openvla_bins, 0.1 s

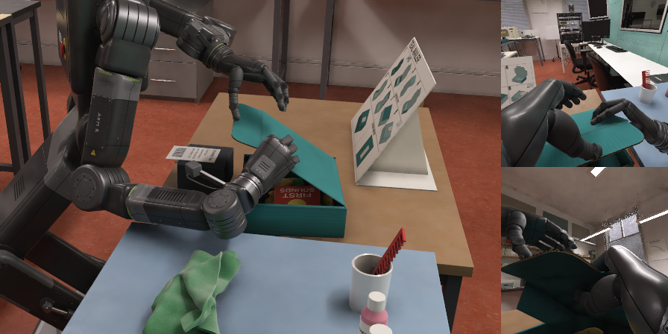R 54 -42 1331, 27 -21 94, 57 -75 -33, 2, tips 15 32 124, 20 49 125, 4 50 124, -12 50 122, -27 49 109. L 17 -120 1337, 19 95 -25, -96 23 14, 80, tips 13 1 124, 21 -94 126, 4 -94 125, -13 -95 122, -27 -94 107. Base. Camera 1468, 3 -90 -43

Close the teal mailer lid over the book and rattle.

128 127 130 128 128 128 0 128 128 128 128 128 128 128 128 128 128 128 128 128 128 128 128 128 128 128 128 128 212 128 128 128 128 128 128 128 128 128 128 128 128 128 128 128 128 128 128
